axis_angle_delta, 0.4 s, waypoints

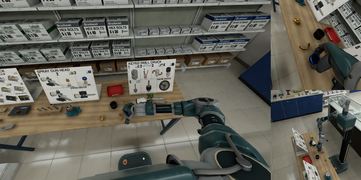R 426 1 21, -1 1 -100, 76 65 0, 37, tips 16 21 124, 24 73 125, 5 74 125, -10 43 56, -22 41 51. Base. Head -8 52. Camera 128 -14 710, 61 -8 -79, -14 -99 0

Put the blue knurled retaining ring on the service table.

position: 0.0 0.0 -0.8; rotation: 0.04 0.13 -0.99 0.5; gripper: 2.2; thumb: 0.2 3.2 -1.1; index: -0.2 -1.6 -0.4; middle: 0.1 -1.6 -0.5; ring: 0.0 0.0 0.0; little: 0.1 -0.1 0.1
base: 0.0 0.0 0.0
